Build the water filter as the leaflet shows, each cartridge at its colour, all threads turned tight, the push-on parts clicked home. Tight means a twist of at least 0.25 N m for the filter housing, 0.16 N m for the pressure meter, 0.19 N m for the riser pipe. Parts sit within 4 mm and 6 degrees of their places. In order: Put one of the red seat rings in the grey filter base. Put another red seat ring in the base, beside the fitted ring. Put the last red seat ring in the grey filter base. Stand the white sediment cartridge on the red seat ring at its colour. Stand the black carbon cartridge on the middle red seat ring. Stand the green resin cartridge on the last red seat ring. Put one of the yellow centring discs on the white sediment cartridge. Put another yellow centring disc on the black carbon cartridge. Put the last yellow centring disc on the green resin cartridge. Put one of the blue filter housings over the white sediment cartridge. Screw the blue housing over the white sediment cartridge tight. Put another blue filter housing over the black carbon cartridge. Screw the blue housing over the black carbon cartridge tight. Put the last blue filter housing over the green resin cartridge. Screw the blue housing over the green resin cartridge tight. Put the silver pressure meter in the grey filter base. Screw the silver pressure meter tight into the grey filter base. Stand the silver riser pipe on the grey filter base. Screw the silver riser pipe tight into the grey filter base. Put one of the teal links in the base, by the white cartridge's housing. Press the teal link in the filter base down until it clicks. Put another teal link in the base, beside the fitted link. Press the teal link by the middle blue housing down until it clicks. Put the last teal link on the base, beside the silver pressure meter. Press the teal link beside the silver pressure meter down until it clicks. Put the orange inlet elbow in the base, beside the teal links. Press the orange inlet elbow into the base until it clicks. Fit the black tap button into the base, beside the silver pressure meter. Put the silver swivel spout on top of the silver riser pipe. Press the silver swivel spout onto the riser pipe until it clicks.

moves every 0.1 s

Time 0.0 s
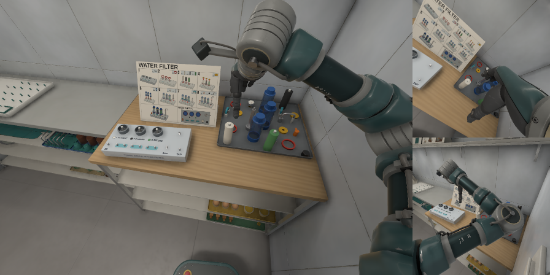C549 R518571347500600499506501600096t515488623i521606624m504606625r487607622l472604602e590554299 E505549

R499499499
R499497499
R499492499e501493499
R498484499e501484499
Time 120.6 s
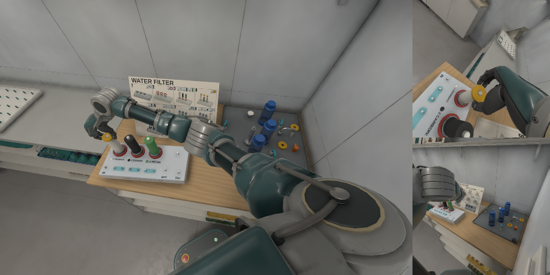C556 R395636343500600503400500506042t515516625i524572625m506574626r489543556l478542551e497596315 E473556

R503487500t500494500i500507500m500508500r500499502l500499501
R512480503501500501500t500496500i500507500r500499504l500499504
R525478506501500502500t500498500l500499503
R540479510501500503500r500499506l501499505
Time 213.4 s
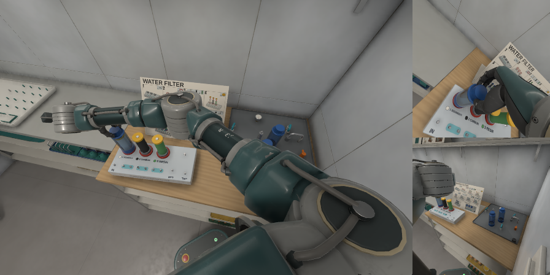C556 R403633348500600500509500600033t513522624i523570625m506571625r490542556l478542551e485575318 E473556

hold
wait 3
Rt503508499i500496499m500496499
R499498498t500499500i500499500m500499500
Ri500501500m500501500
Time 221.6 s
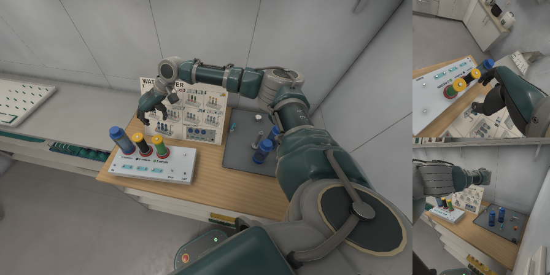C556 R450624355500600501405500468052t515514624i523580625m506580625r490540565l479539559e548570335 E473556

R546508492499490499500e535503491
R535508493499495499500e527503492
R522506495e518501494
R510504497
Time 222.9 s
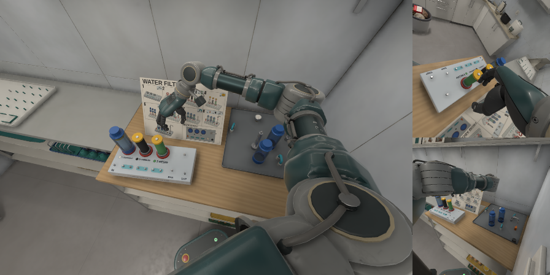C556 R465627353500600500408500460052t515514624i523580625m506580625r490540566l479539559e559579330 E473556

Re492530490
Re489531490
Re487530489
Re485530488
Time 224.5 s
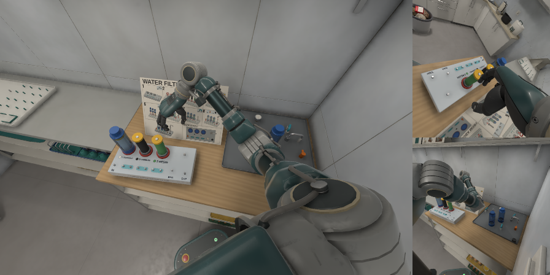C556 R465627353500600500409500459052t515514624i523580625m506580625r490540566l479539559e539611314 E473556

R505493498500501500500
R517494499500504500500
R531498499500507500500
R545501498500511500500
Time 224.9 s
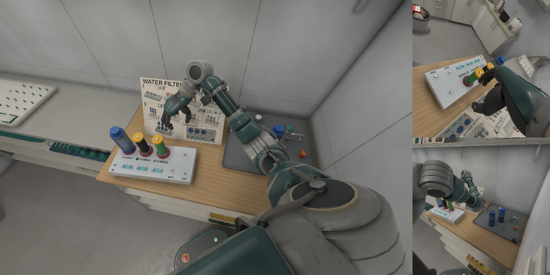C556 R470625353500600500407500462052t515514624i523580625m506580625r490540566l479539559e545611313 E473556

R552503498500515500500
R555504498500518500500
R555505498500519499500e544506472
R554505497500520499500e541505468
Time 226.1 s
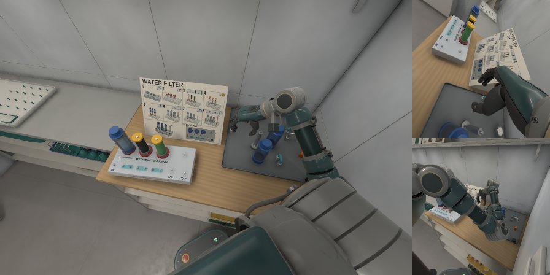C555 R535632349500600500409500541052t515514624i523580625m506580625r490540566l479539559e586616271 E473556

R553507487500515499500
R549509487500511499500
R544510489500507500500
R531511492
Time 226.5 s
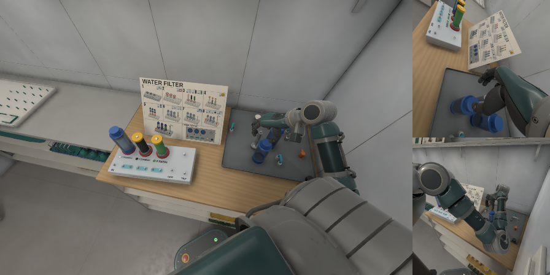C555 R557635344500600500419500559052t515514624i523580625m506580625r490540566l479539559e589616258 E473556

R517510495500501499500
R506507498e497502497
hold
hold
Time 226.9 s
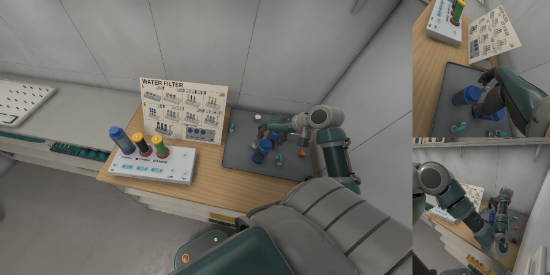C555 R562639343500600500420500560052t515514624i523580625m506580625r490540566l479539559e588617255 E473556

hold
hold
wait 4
R498499500
hold
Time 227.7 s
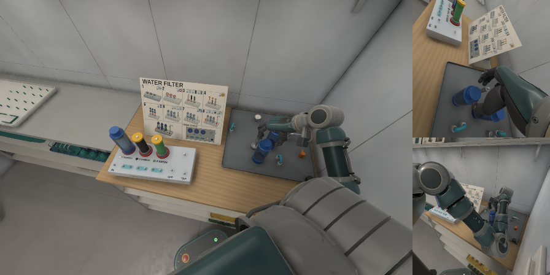C555 R562639343501600500420501560052t515514624i523580625m506580625r490540566l479539559e588617255 E473556

hold
hold
R499504499500499500500
R499509499500499501500
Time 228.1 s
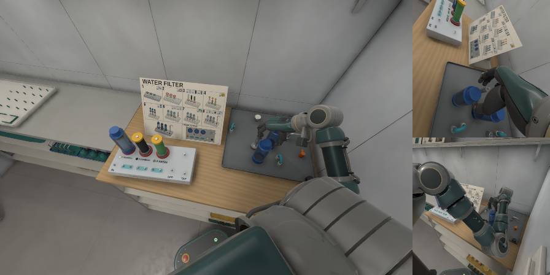C555 R562639343501600500419501559052t515514624i523580625m506580625r490540566l479539559e588617256 E473556

R498513499500499501500
R499513499
R499513499
R499511499
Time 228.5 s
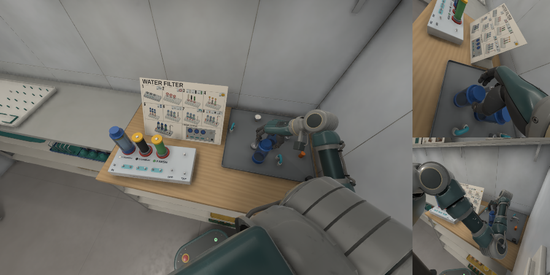C555 R562645343500600500419500559052t515514624i523580625m506580625r490540566l479539559e587618254 E473556

R499507499
hold
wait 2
Rt500505500i500494500m500494500
Rt500511500i500489500m500489500
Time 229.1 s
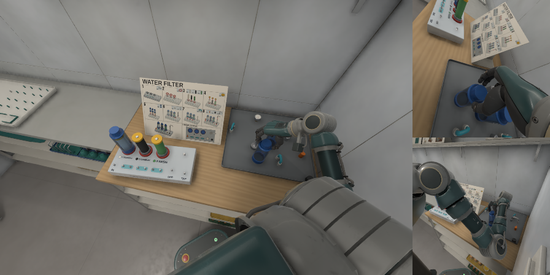C555 R562646343500600500419500559050t515514624i523579626m506579625r490540566l479539559e586618254 E473556

Rt500512500i500488500m500488500
Rt500510500i500494500m500495500
Rt500497500i500497500m500500499
Rt501507499i500496499m500495498r500501499
R500500500t502516496i499492498m500490497r500500497l500500498
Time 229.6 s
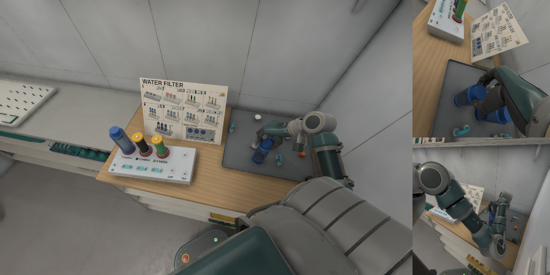C555 R562646343500600500419500559034t515521624i524569626m506571625r490540566l479539559e586618254 E473556

R500498500t502524494i499490497m500488497l501500497
R499490500r500500497
R497481499t502523494i499489497m499488496r500500497l501501497
R488471501500497500500r500500497
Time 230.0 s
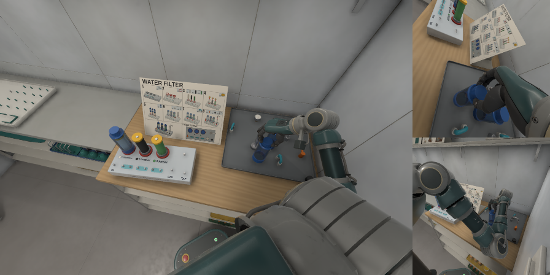C555 R562643343500600500419500559032t515522624i524568625m507571625r491540562l479539556e587618255 E473556

R477466503500494500500r500500497l500500498
R464465507500490500500m500488496r500500497l500500498
R455467508500487500500
R449471509500484500500
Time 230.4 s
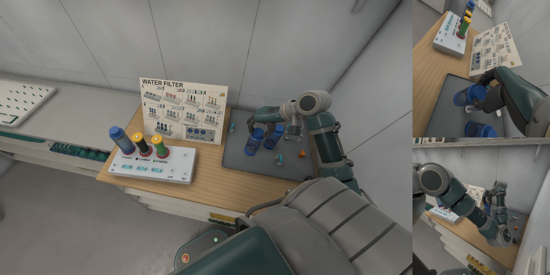C555 R547628346500600500411500546032t515522624i524568625m507570625r491540559l479540553e590614266 E473556

R447474509500483500500r499501498l500501498e497491547
R446477510500482500500e492490549
R446478510500481501500e487489551
R445479510500480501500e483487551
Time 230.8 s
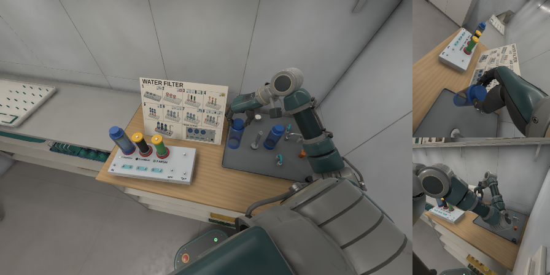C555 R528620349501600500403501525032t515522624i524568625m507570625r490541557l479541551e587610285 E473556

R445480509500480501500r500502499l500501499e475489551
R445481510500479501500e467490550
R444482509500478501500e459492547
R443482508500477501500e460486545
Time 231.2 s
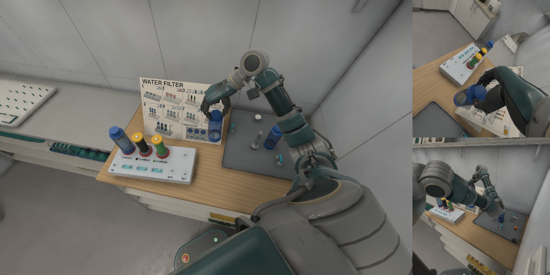C556 R506613353500600499400500495032t515522624i524568625m507570625r490542556l478542551e575605305 E473556

R443482505500477501500e460482542
R444482500501478501500e462478538
R444482494501478501500e459480533
R444482491500478501500e458478530
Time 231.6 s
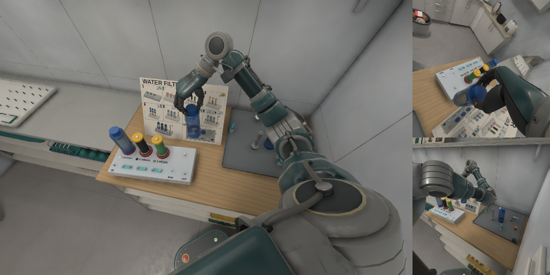C556 R481605353500600500408500461032t515522624i524568625m507570625r490542556l478542551e559597321 E473556

R443484491500478500500e454477527
R443484491500479500500e453474523
R443485490500480501500e451474519
R444486490500481501500e447476514
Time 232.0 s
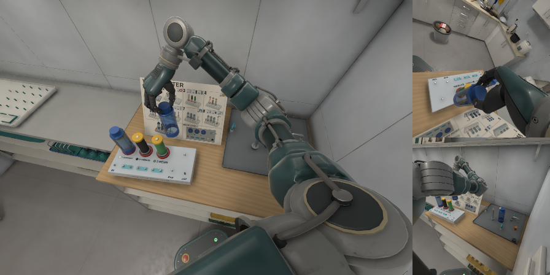C556 R461600350501600499421500438032t515522624i524568625m507570625r490542556l478542551e539587330 E473556

R443487490500482501500e445474510
R443489490500483501500e446471506
R443491490501484501500e444470501
R448498490501487500500e448472497
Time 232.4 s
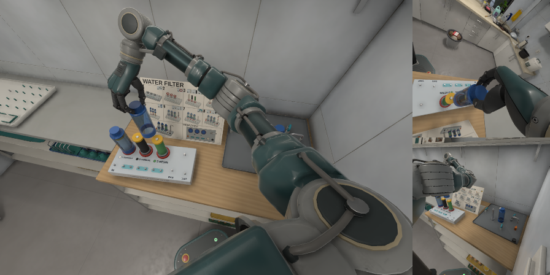C556 R436595346500600499441499419032t515522624i524568625m507570625r490542556l478542551e517576333 E473556

R454504491501489500500e456472495
R471511495501493500500e473481496
R486513497500496501500e487493497
R497510498
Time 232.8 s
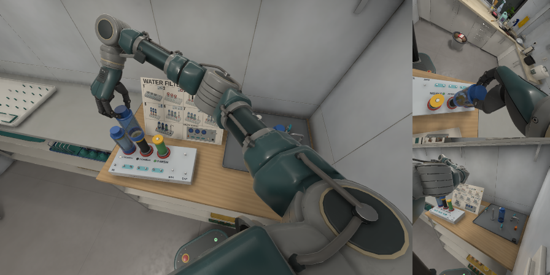C556 R426599345501600500448500414032t515522624i524568625m507570625r490542556l478542551e506569331 E473556

hold
hold
R499499498501500500500
hold
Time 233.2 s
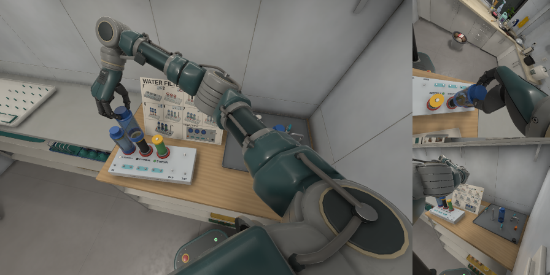C556 R426600345500600500448500414032t515522624i524568625m507570625r490542556l478542551e505569331 E473556

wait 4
R500500498
hold
R501500497
hold
hold
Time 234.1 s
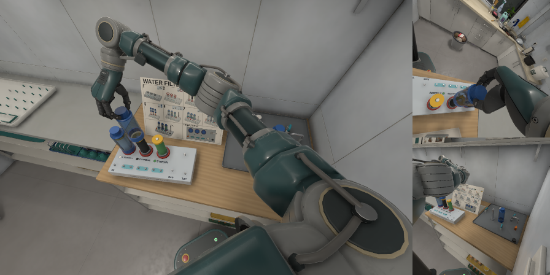C556 R426600344500600500449500414032t515522624i524568625m507570625r490542556l478542551e506570331 E473556

R500500498
hold
hold
R500503498502500501500
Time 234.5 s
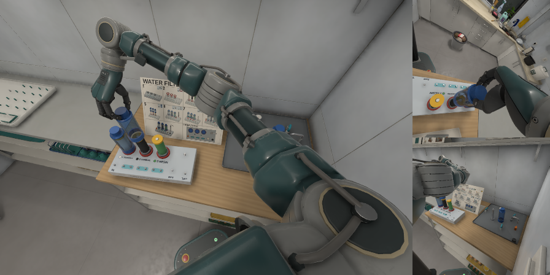C556 R426600344500600500448500414032t515522624i524568625m507570625r490542556l478542551e506570331 E473556

R501508497503500503500
R501517497
R501523498
R499527498
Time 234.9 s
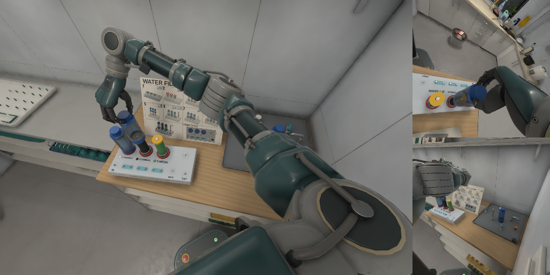C556 R426606344497600502448501414032t515522624i524568625m507570625r490542556l478542551e508574331 E473556

R499526498
R500524498
R500522498
R500521498
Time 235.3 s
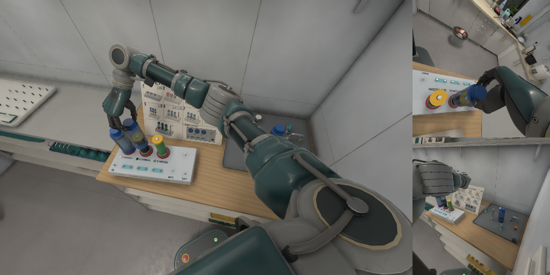C556 R426617344497600502448501414032t515522624i524568625m507570625r490542556l478542551e509579329 E473556

R500519498
R500518499
R500517498
R500515498
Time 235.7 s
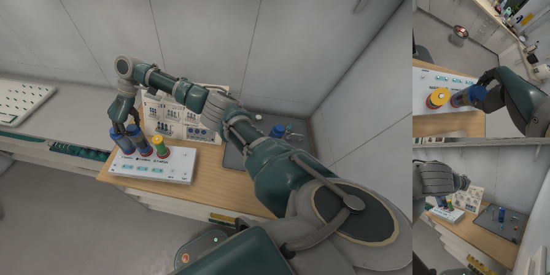C556 R426624344497600502448501414032t515522624i524568625m507570625r490542556l478542551e508582328 E473556

R500512498
R500507499501500500500
hold
hold
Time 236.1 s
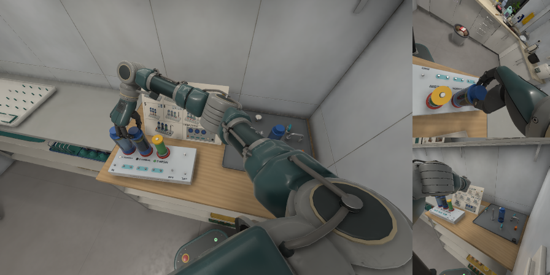C556 R426628344497600503448501414032t515522624i524568625m507570625r490542556l478542551e508584327 E473556

R500499498
Rt502524493i498489497r500501500
R500500498
R500502499
R500504499
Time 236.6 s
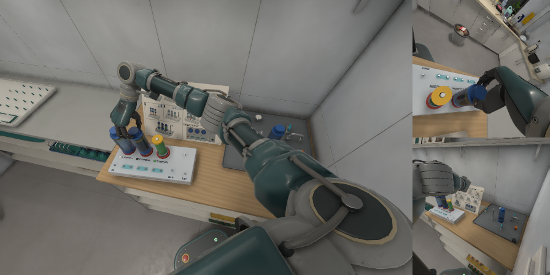C556 R426628344497600503448501414032t515522624i524568625m507571625r490543556l478542551e509584327 E473556

R499504498
R499503498
R500503498
R500499497
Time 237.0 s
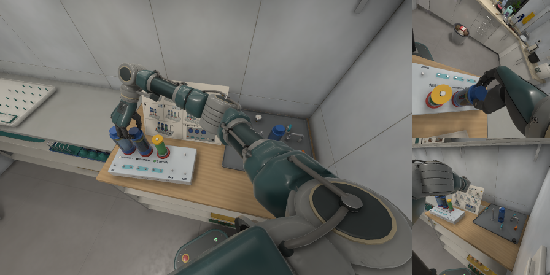C556 R426630344497600503448501414032t514522624i524567625m506570625r490543556l478542551e508584327 E473556

hold
hold
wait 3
R500500496500521500500
R499501496500543500500t503523494i498492498m500490497
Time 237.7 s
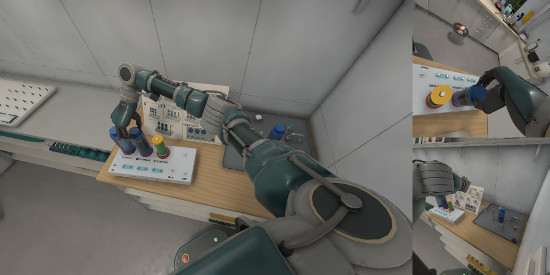C556 R426630344498600504441502419032t514521624i524566625m506570625r490543556l478542551e511585327 E473556

R499501496500556501500t502522495i498493499m500491498
R499501497500557501500t504521495
R499501498500556500500t504520495
R499501498500555500500t504519495
